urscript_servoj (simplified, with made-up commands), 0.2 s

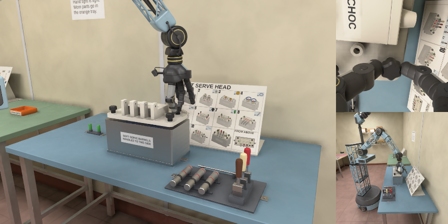R joints -1 48 -13 95 19 36 -43, 784 -93 206, 6 3 -100, 94 34 7, 23, tips 0 -25 175, 30 101 174, 0 21 178, -30 97 175. Torso joints 607. Base. Camera 6 -876 486, 66 71 -26, 73 -69 -3
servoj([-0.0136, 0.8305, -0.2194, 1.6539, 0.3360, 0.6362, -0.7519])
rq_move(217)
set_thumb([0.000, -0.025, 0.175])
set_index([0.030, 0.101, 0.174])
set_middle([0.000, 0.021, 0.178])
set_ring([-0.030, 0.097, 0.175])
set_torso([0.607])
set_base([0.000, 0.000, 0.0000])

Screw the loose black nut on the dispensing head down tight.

servoj([-0.0090, 0.8325, -0.2170, 1.6499, 0.3334, 0.6382, -0.7609])
rq_move(238)
set_ring([-0.030, 0.099, 0.174])
set_base([0.000, 0.000, 0.0001])
